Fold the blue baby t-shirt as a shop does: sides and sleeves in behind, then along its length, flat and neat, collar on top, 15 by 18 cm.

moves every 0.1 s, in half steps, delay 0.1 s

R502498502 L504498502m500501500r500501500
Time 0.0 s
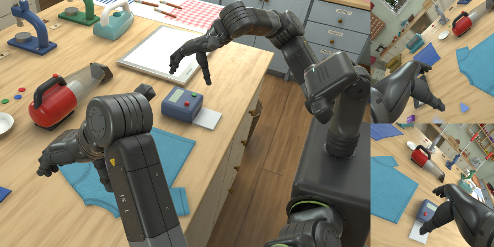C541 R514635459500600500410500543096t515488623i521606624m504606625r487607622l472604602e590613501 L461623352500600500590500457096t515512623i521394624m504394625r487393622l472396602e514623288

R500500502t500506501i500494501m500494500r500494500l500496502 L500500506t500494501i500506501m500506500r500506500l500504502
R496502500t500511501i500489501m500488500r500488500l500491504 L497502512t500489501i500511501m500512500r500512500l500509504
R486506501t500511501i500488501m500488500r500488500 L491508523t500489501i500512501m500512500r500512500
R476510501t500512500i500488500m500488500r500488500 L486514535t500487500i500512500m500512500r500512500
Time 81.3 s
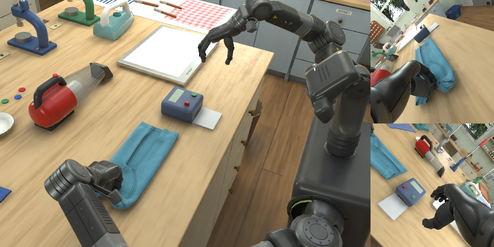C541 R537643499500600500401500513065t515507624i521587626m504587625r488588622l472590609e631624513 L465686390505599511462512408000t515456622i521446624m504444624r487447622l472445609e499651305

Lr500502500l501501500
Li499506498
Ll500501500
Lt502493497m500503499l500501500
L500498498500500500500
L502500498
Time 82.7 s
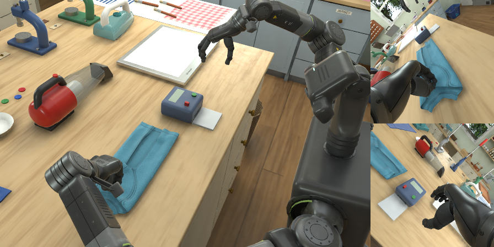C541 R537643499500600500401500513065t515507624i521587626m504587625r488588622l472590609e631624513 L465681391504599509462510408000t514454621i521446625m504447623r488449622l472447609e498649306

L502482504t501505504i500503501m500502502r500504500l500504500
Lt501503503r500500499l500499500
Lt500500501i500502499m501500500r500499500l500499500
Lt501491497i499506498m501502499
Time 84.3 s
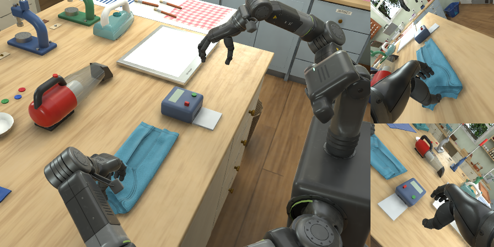C541 R537643499500600500401500513065t515507624i521587626m504587625r488588622l472590609e631624513 L465680389503600507462508408057t515489624i521417625m504416625r488416622l473415609e498648307

L502506496
L502506498
L500506498
L500508498
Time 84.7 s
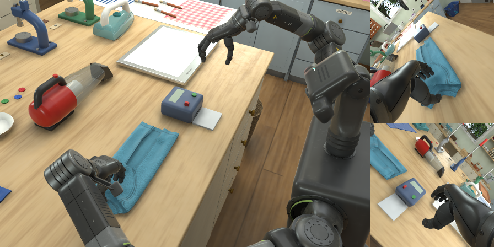C541 R537643499500600500401500513065t515507624i521587626m504587625r488588622l472590609e631624513 L465682389503600507462507408058t515489624i521417625m504416625r488416622l473414609e498649306

L502508498
L502508498
L502506498
L502504498
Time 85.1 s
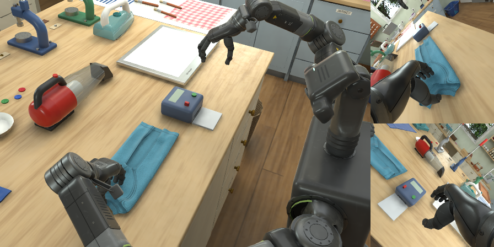C541 R537643499500600500401500513065t515507624i521587626m504587625r488588622l472590609e631624513 L464684389503600507462507408058t515489624i521417625m504416625r488416622l473414609e499650306

hold
hold
hold
L502500498
L502502500
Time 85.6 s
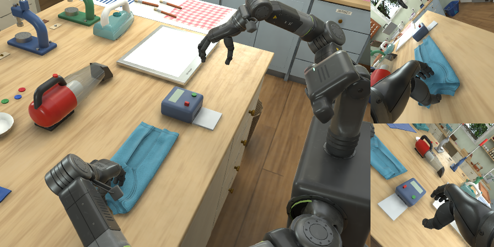C541 R537643499500600500401500513065t515507624i521587626m504587625r488588622l472590609e631624513 L464684389503600507462507408058t515489624i521417625m504416625r488416622l473414609e499650306

L502506500
L502506500
L502506498
L500506500
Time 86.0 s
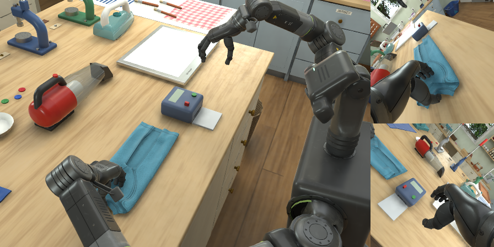C541 R537643499500600500401500513065t515507624i521587626m504587625r488588622l472590609e631624513 L464686389503600507462507408057t515489624i521417625m504417625r488416622l473414609e499651306

L502508500
L502508500
hold
hold
hold
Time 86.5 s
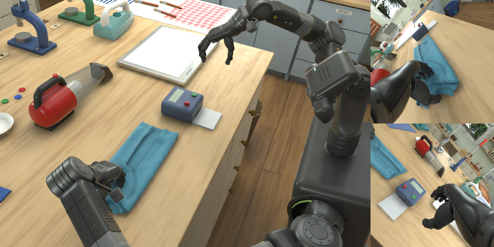C541 R537643499500600500401500513065t515507624i521587626m504587625r488588622l472590609e631624513 L465686389502600507462507408058t515490624i521417625m504417625r488416622l473414609e499651306

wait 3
L502506500t500493500i500506500m500505500r500506500l500506500
L502506502t500488500i500511500m500511500r500511500l500512500
L504508504502500498500t500487500i500512500m500512500r500512500l500512500
L504508504t500488500i500511500m500511500r500507500l500505500
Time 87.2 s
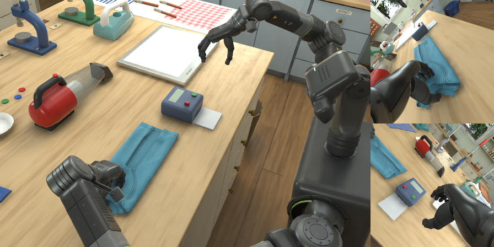C541 R537643499500600500401500513065t515507624i521587626m504587625r488588622l472590609e631624513 L465686389503600507462508408046t515484624i521423625m504423625r488423622l473423609e498651306

L504508502502500498500t501493499i500504499m500501500r500504500l500503500
L504508502502500498500t502484497i500508498m500503499r500504500l500504500
L502508502502500498500t502478494i500512497m500505498r500505500l500505500
L504506504502500500500i500511498m500505499l500504500
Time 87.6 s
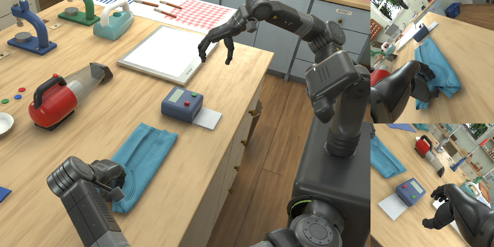C541 R537643499500600500401500513065t515507624i521587626m504587625r488588622l472590609e631624513 L465687391504599509462510408025t516471623i521431624m504430624r488430622l472429609e498652306

L504506502502500500500i500509499m500505500r500504500l500504500
L504506500504500498500t500497500r500504500l500504500
L502506500504500498500t500503502i500503500m500502501r500504500l500504500
L502508500t499505502i500501500r500504500l500504500
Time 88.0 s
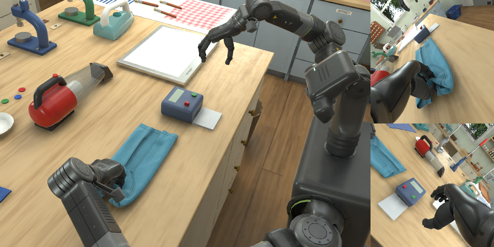C541 R537643499500600500401500513065t515507624i521587626m504587625r488588622l472590609e631624513 L466687392505599512462512408007t516459620i521438624m504435623r488435622l472433609e498652306

L502508500t499506502r500504500l500504500
L502508500500500500500t499506502i500499501m500500501
Lt500505502i500498501m500499501
Lt500504502
Lr500502500l500501500
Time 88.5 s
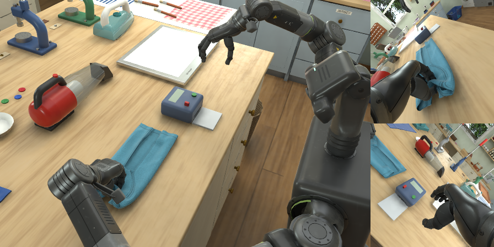C541 R537643499500600500401500513065t515507624i521587626m504587625r488588622l472590609e631624513 L466687392505599514462514409012t515466623i521440624m504437624r488440622l472438609e499653306

Lt500504501i500497501
Lt500503500i500498501m500499501
L502508498500500498500t500496499i500502500m500501501
L502506498504500498500t501488496i500506499m500503500
L502506498508500496500t502483494i500508498m500504499
L502506498508500496500t502485495i500508498m500504499r500501500l500501500
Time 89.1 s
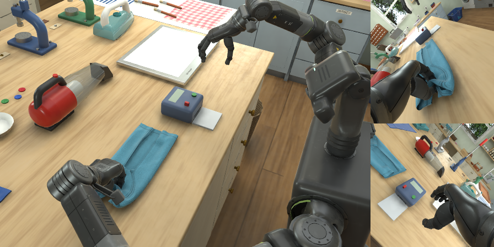C541 R537643499500600500401500513065t515507624i521587626m504587625r488588622l472590609e631624513 L466687393506599515462516409008t515463622i521441624m504439624r488441622l472439609e499653306

L502506500508500496500m500504499r500502500l500502500
L504506500506500498500t501487495i499508497
Li499509497m500505499r500502500l500502500
hold
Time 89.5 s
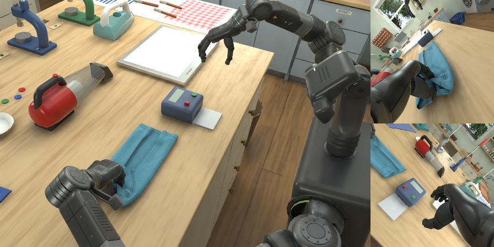C541 R537643499500600500401500513065t515507624i521587626m504587625r488588622l472590609e631624513 L466687393508597521463523410004t516460622i521442624m504440624r488443622l472441609e499655305

L502506500t502486495
Li500510497r500502499l500501500
hold
Lm501505499
Lt501485494i499511496l500501500
Lr500502500
Lm500505498
hold
L502498498500500500500
L502500500
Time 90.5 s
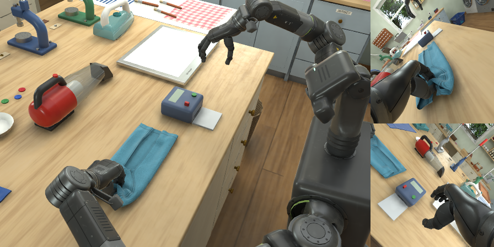C541 R537643499500600500401500513065t515507624i521587626m504587625r488588622l472590609e631624513 L466687393508597521463523410003t516460622i521442625m504441624r487445622l472443609e499655305

L502498500498500500500
L502490500496500500500l500501500
L504480502
L504474504498500500500
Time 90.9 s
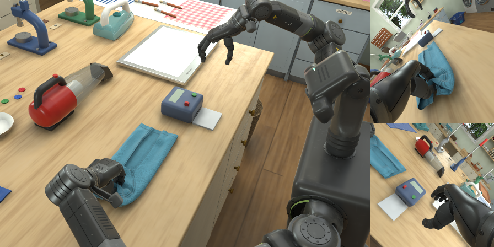C541 R537643499500600500401500513065t515507624i521587626m504587625r488588622l472590609e631624513 L466685393508598520463522410003t516460622i521442625m504441624r487445622l472444609e499655305

L504470506496500500500
L504468506
L504468508496500502500m500505498
L504472506
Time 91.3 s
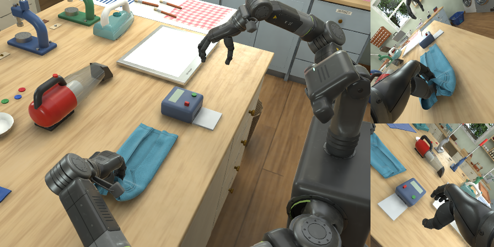C541 R537643499500600500401500513065t515507624i521587626m504587625r488588622l472590609e631624513 L467680394508598518463520409003t516460622i521442625m504441624r487445622l472444609e498652307

L504476508
L504478508498500500500
L504482506
L504486504
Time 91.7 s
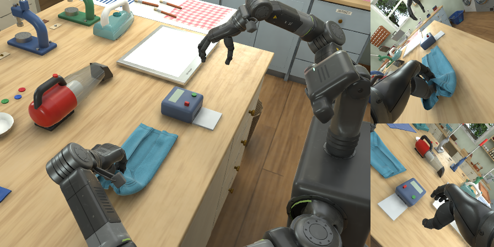C541 R537643499500600500401500513065t515507624i521587626m504587625r488588622l472590609e631624513 L467675396508598516462518409003t516460622i521442625m504442624r487445622l472444609e498650309

Lt502484494
L502494500
Lr500501500
Li499512496
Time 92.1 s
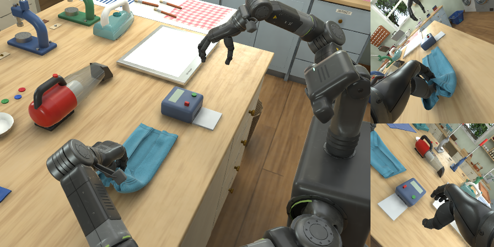C541 R537643499500600500401500513065t515507624i521587626m504587625r488588622l472590609e631624513 L468674397508598516462518409002t516459622i521441625m504442624r487445622l472444609e497649309

Lm501506498
hold
Li500513496r500501500l501501500
Lm500506498
Lt502483493r500502500
Ll500501500
Li499513495m500506498
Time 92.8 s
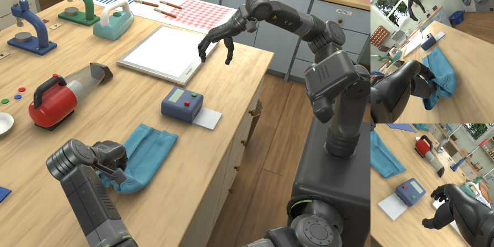C541 R537643499500600500401500513065t515507624i521587626m504587625r488588622l472590609e631624513 L468674397508598516462518409002t516460623i521442625m504442625r487447622l473445609e497649309

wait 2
Lt502482492m500506497r500501499l500501500
L502496500498500502500
L504492504496500504500
L507486510492500506500r500501500
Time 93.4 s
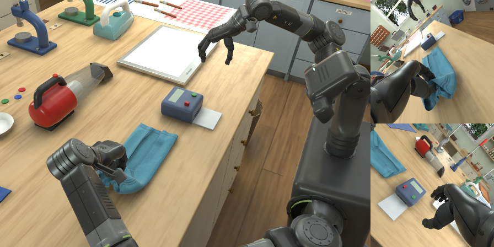C541 R537643499500600500401500513065t515507624i521587626m504587625r488588622l472590609e631624513 L468674397507599515462517409002t516460623i521442625m504443625r487448622l472447609e497649309

L509480517486500507500e495472522
L513474523482500507500e492464535
L514472527479500509500e491460545
L516474529479500509500e493460547
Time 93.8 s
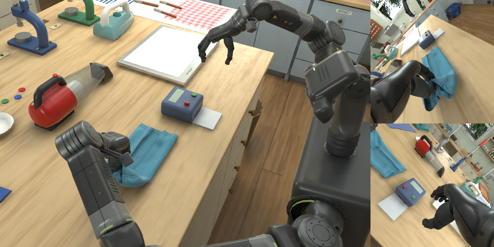C541 R537643499500600500401500513065t515507624i521587626m504587625r488588622l472590609e632624513 L469670400502600505462505408002t516460623i521442625m503443625r487448622l473447609e496644314

L514476531479500509500e495460550
L514478531479500509500e497464552
L514484529477500511500m501506498e497472554
L514486529477500511500e499472556
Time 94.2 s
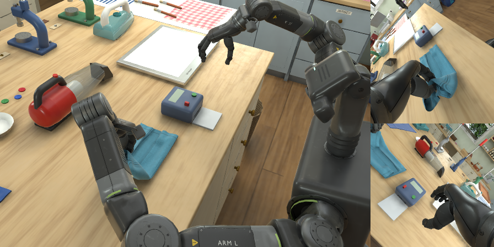C541 R537643499500600500401500513065t515507624i521587626m504587625r488588622l472590609e632624513 L472665406496599489462488408002t516460623i521443625m504443625r487448622l473447609e495636324

L516490531477500509500e502472560
L516488533477500509500e506468564
L516492531477500511500t501481492e508468564
L516492531475500512500
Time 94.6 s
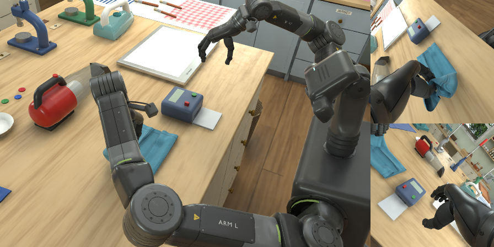C541 R537643499500600500401500513065t515507624i521587626m504587625r488588622l472590609e632624513 L474663413489595472463470412002t516461623i521443625m504444625r487448622l473447609e496630335

L516496531475500512500i499513495
L516496531477500511500
L516500529477500511500r500501500
L514502529475500512500
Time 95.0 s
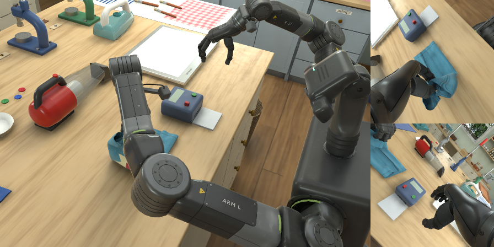C541 R537643499500600500401500513065t515507624i521587626m504587625r488588622l472590609e631624513 L477663419481588456467452419002t516461623i520443625m504444625r487448622l473447609e498625349

L514504531475500512500
L516506531475500512500
L514508529475500512500
L514510525477500509500
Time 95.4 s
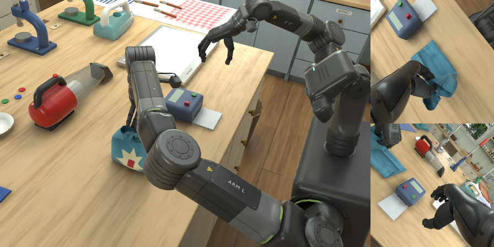C541 R537643499500600500401500513065t515507624i521587626m504587625r488588622l472590609e631624513 L480664425475576440471435429002t516461623i520443625m504444625r487449622l473447609e503623364

L511512521479500509500
L511512517479500509500
L509514516481500509500
L509518516481500509500
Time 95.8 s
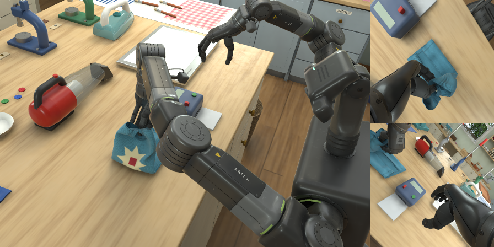C541 R537643499500600500401500513065t515507624i521587626m504587625r488588622l472590609e631624513 L481666430471564429476423441002t516461623i520443625m504444625r487449622l473447609e509624376

L507522514481502509500
L507524512482502507500
L507522510484500507500
L506520506486500507500
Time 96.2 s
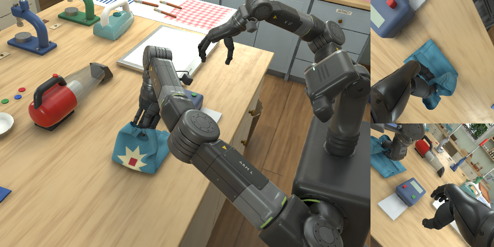C541 R537643499500600500401500513065t515507624i521587626m504587625r488588622l472590609e631624513 L482671433467553422480415451002t516461623i520443625m504444625r487449622l473447609e515628387

L504516504490500505500
L504508500494500502500
hold
hold
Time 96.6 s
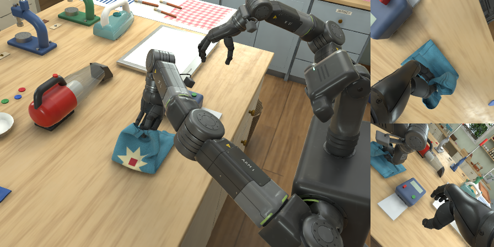C541 R537643499500600500401500513065t515507624i521587626m504587625r488588622l472590609e631624513 L483673434466547418482411457002t516461623i520443625m504444625r487449622l473447609e518632392

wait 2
L502500498
L502502500
L502506502502500500500
L504508504
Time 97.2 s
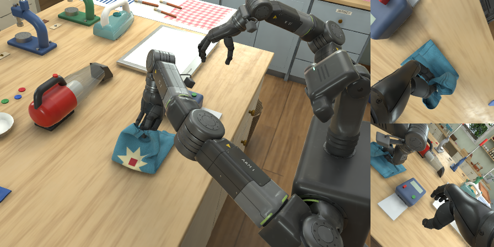C541 R537643499500600500401500513065t515507624i521587626m504587625r488588622l472590609e631624513 L483674434466547418482411457002t516461623i520443625m504444625r487449622l473447609e519632392

L504510504504500498500
L504510504
L504510504
L504510504502500500500
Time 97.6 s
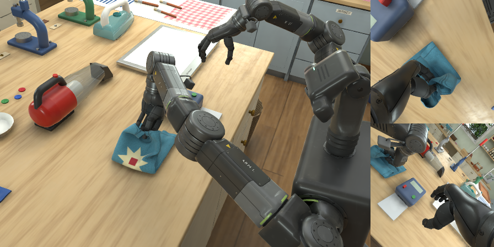C541 R537643499500600500401500513065t515507624i521587626m504587625r488588622l472590609e631624513 L484676435467548419481413455002t516461623i520443625m504444625r487449622l473447609e519634393

L504508502
L502504500502500500500
L502500498502500500500
L502498496
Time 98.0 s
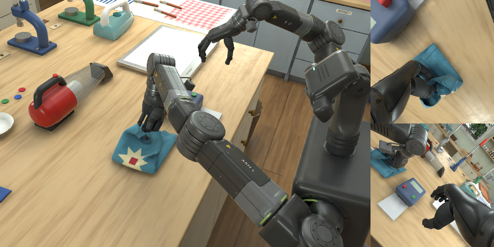C541 R537643499500600500401500513065t515507624i521587626m504587625r488588622l472590609e631624513 L484678437467549420481413454002t516461623i520443625m504444625r487449622l473447609e520635394

hold
hold
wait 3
L502498494
hold
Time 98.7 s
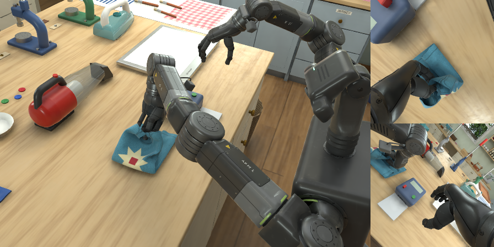C541 R537643499500600500401500513065t515507624i521587626m504587625r488588622l472590609e631624513 L484678437467550420481413454002t516461623i520443625m504444625r487449622l473447609e519635394

hold
hold
L502498500502500498500
L504498502504500498500
